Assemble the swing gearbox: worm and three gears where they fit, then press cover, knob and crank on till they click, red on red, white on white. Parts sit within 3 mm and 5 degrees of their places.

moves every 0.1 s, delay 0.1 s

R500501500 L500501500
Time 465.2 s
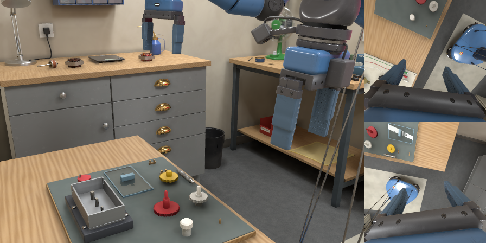C518 R486529492493600495422497562094e560499519 L544547373490600501574507567094e614510414

B502501496
B506505485
B512510471
B518514458
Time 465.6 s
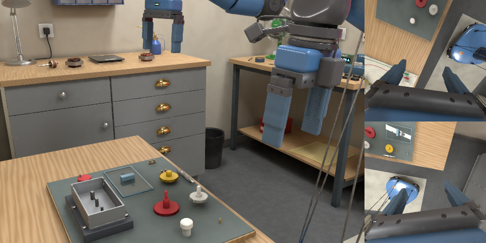C518 R485528497493600496425497566094e560499520 L537546375490599501577507563094e609510413

B523518447
B526520437
B529522431
B530522429
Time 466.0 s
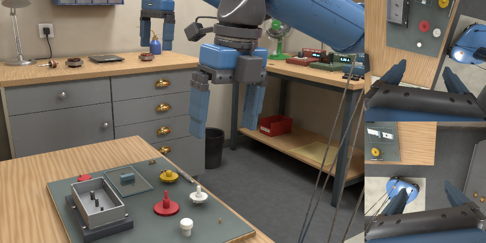C518 R480529513492600497436497577094e559499523 L512547384490599503586507550094e593510411

B529522430
B528520433
B525519439
L502499502 B521516449
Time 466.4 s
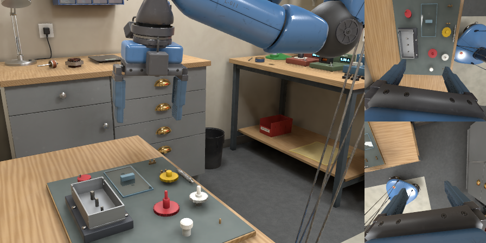C518 R477529535492600499454497589094e557499529 L481547403492600505595507531094e566510412

B516513460
B511508472
B505504486
hold
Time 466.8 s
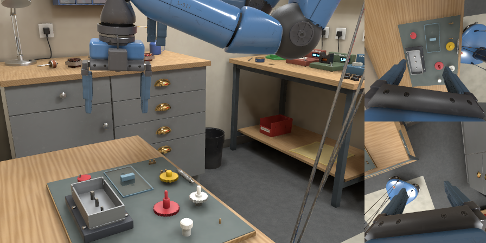C518 R478529547492600500464498593094e558499533 L468547415492600506598506520094e552510415

hold
hold
hold
hold
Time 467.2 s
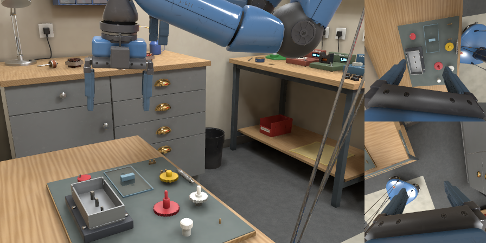C518 R479529547492600500464497593094e558499533 L469547415492600506598507520094e551510416

hold
hold
hold
hold
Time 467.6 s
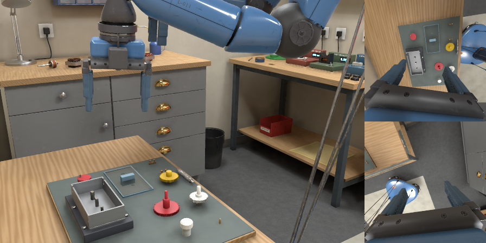C518 R479529547492600500464497593094e558499533 L468547415492600506598507520094e551510415

L505504502500504499500
L508508505501509497500
L512512508502515495500
L516516511503519494500
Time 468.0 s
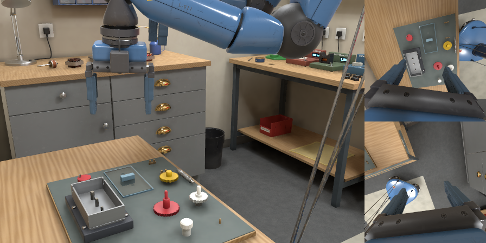C518 R479529547492600500464497593094e558499533 L471550417497600508600502507094e552510416

L521520513504524493500
L524522515505527492500
L524523515507528492500
L523523514508528493500
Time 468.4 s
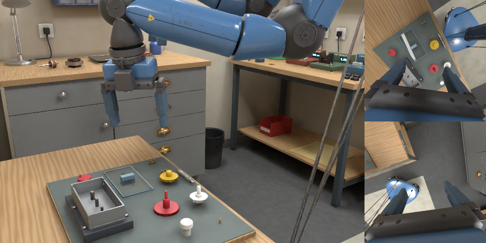C518 R479529547492600500464497593094e558499533 L480559423513598514594492467094e553511416

L523523514509527493500
L523523515510527493500
L522524514511526495500
L522524513512523496500
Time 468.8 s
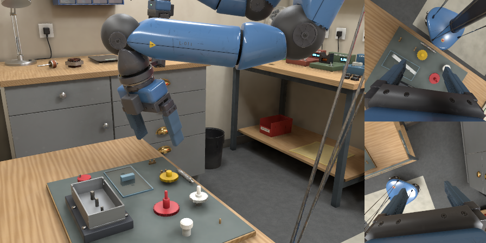C518 R479529547492600500464497593094e558499533 L489569428528594519575491434094e553511417

L520522511510519496500
L515519510508515497500
L510514507506510498500
L508509505503506499500
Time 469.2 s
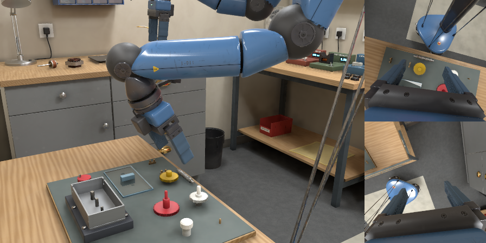C518 R479529547492600500464497593094e558499533 L496579433540589524553499415094e553511418

L505505503
hold
hold
hold
L501500500
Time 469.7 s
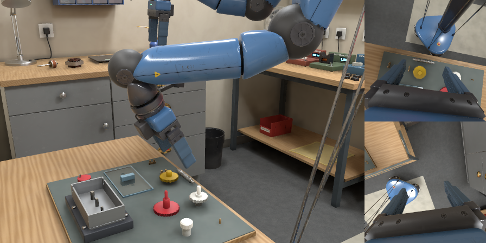C518 R479529547492600500464497593094e558499533 L497580434540588523551500414094e553511418

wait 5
L502500502
hold
hold
hold
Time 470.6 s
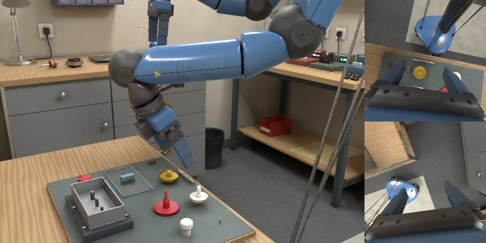C518 R479529547492600500464497593094e558499533 L498580434540588523551500414094e553511418

L503503502
L505506503501501500500
L507510505
L508514506
L509517507
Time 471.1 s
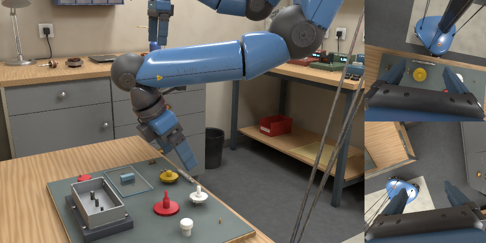C518 R479529547492600500464497593094e558499533 L499582435541588524550500413094e554511418

L510519507500501500500
L509518506
L507514505
L506510504
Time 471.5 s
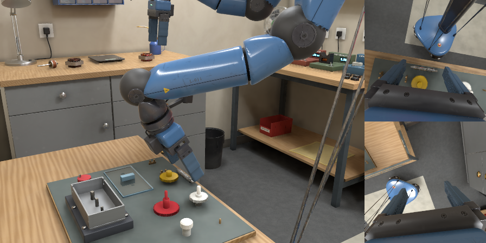C518 R479529547492600500464497593094e558499533 L503591438541588524549500413094e554511419

L505507503
hold
hold
hold
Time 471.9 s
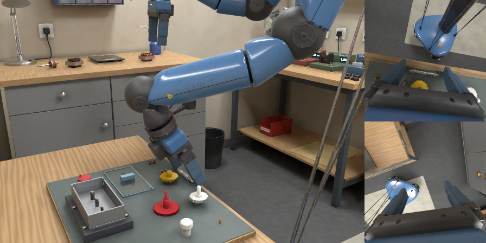C518 R479529547492600500464497593094e558499533 L504593439541588524549500413094e555511419

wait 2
L501500500499500501460
L501500500499500501460
L502500501500500500460
hold
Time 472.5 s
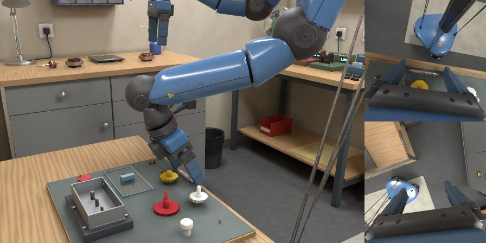C518 R479529547492600500464497593094e558499533 L504593439541588523549500413088e555511419

L501500501500500500460
L501501501500500500460
L501500501500500500490
L501500500500500500490
L501501500500500500490
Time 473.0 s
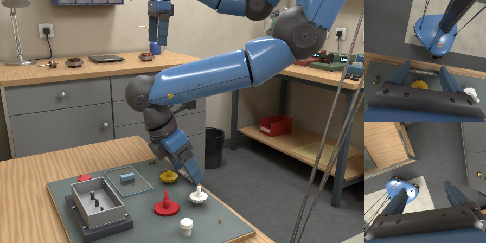C518 R479529547492600500464497593094e558499533 L504593439541588523549500413074e555511419

hold
hold
hold
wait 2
L501495501
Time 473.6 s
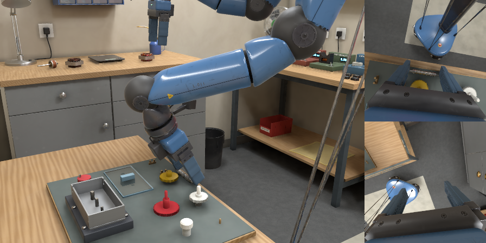C518 R479529547492600500464497593094e558499533 L504593438541588523549500413074e555511419

L501489501500499500500
L498483499500495500500
L494478497500490500500
L488476495500485499500
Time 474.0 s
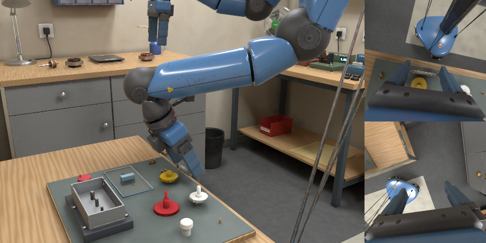C518 R479529547492600500464497593094e558499533 L502586438539588527556500417074e557512418

L483478493501480499500
L476483490501475499500
L471489487501472499500
L467493485501471500500
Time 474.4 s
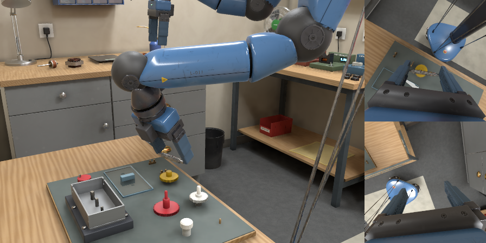C518 R479529547492600500464497593094e558499533 L493579434530587538579500439074e556512416

L466497484501471500500
L465499483501471500500
L465499482501471500500
L465499482501471500500
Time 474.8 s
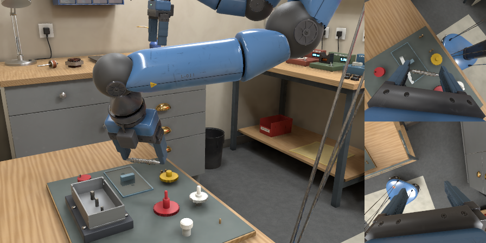C518 R479529547492600500464497593094e558499533 L477578426511586550598500479074e550509411

L465500482501471501500
L466502482500471501500
L467503482500472501500
L472504484501477501500
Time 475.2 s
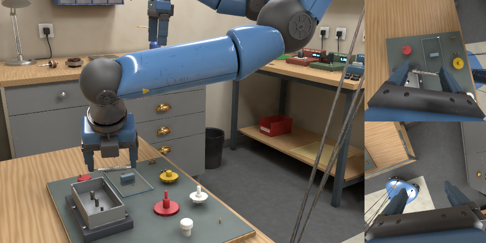C518 R479529547492600500464497593094e558499533 L461578418488585551597500524074e545507407

L478505487501482501500
L485505492500487500500
L491503495499492500500
L497501498499496501500
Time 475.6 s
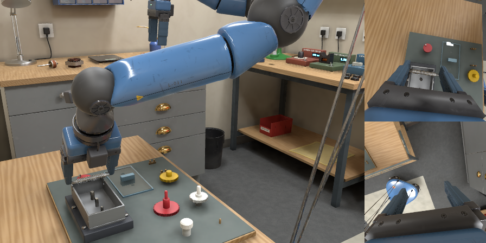C518 R479529547492600500464497593094e558499533 L451581412475585547587499548074e540504405

hold
L502499502500500500500
hold
L500500500500500501490
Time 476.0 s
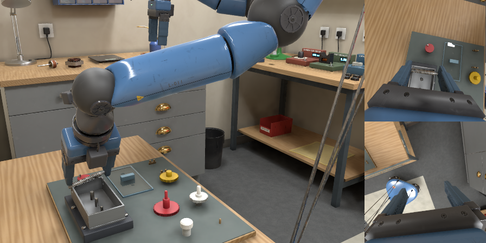C518 R479529547492600500464497593094e558499533 L451580412474585546587500550064e541504405

L502501501500500500460
L502500501500500500460
L502499501500500500460
L502499501500500500460
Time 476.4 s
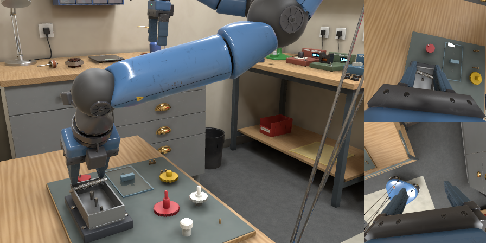C518 R479529547492600500464497593094e558499533 L451581412474585546587500550036e541504405

L502499501500500500471
hold
L502499501500500500540
L501498501500500500540
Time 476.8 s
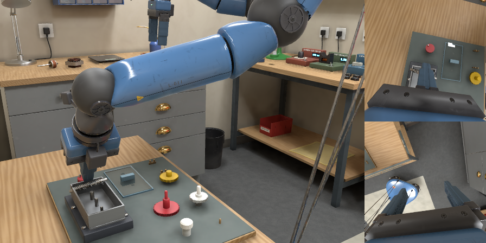C518 R479529547492600500464497593094e558499533 L451580412474585546587500550000e541504405

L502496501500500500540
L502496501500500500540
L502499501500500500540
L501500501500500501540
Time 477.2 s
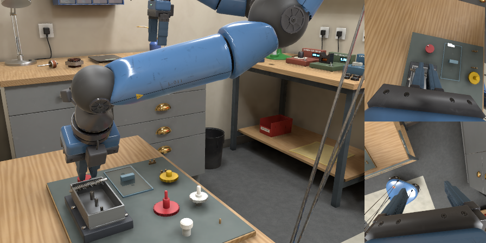C518 R479529547492600500464497593094e558499533 L451579412474585546587499550019e541504405

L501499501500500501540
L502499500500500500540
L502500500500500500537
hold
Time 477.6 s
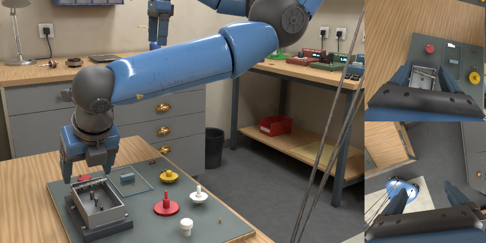C518 R479529547492600500464497593094e558499533 L451580412474585546587500550077e541504405

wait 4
L502499501
hold
hold
L502499502
R502503501
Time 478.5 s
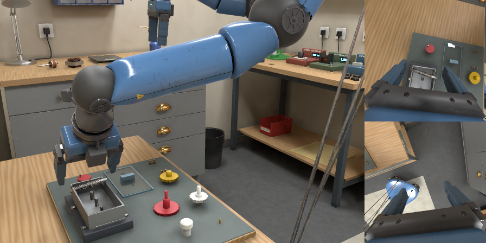C518 R479529547492600500464497593094e558499533 L451579412473585546587500550092e541504405

R502507501e497504498 L502499501e498505499
R501511501e497510498 Le500512499
R501514501e497513498 Le500516499
R501516501e497514498 Le499516499
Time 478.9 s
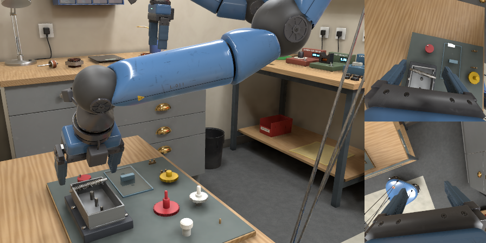C518 R479533547492600500464497593094e558502533 L451579412473585546587500550092e543508405

R501517501e497515498 Le499516499
R502516501e497514498 Le499515499
R502513500e497512498 Le498512499
R502510500e497508498 L501500501
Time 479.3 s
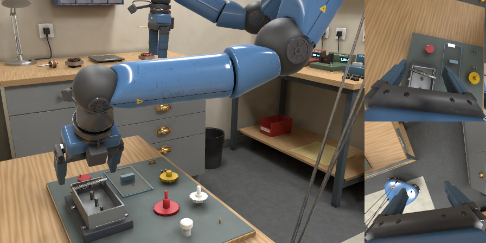C518 R479540547492600500464497593094e558509533 L451579412473585546587500550092e544516405

R501505501
hold
hold
hold
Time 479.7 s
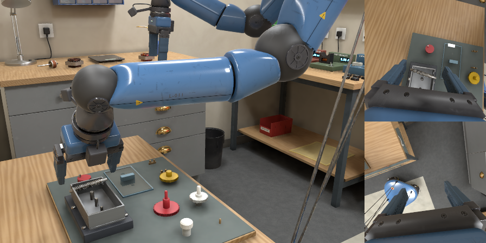C518 R479541547492600500464497593094e558511533 L451579412474585546587500550092e545518406

L502503500501503496500
L502506499503506493500
L502507499504508492500
L502508499504508492500
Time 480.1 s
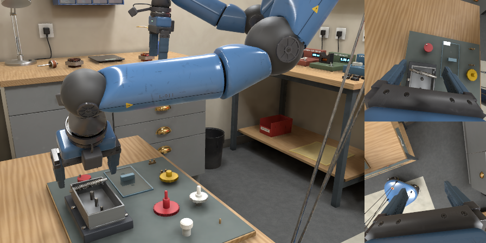C518 R479541547492600500464497593094e558511533 L451581411482585550589492544092e540515404

L501507499504507493500
L503505499503505495500
L504501500501503497500
hold
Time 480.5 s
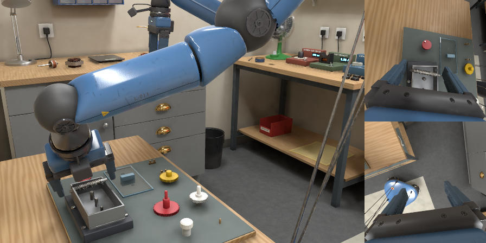C518 R479541547492600500464497593094e558511533 L451584411496583556592481534092e526503399

hold
hold
hold
hold
L502499501500500500460
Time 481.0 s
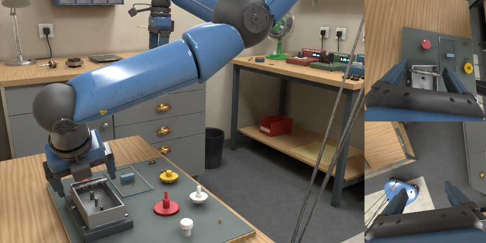C518 R479541547492600500464497593094e558511533 L451584411496583556592481534092e525503399

L503499501500500500460
L503498501500500500460
hold
L503499501500500501460
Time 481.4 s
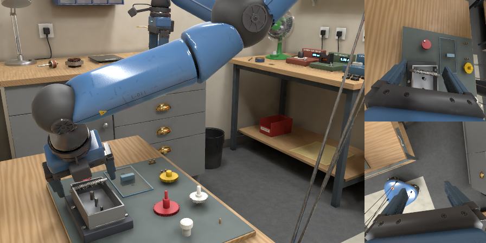C518 R479541547492600500464497593094e558511533 L451584411497583556592480534079e525503399

L502499500500499501460
L502499500500500500490
L502500500499500500490
L502499501499500501490
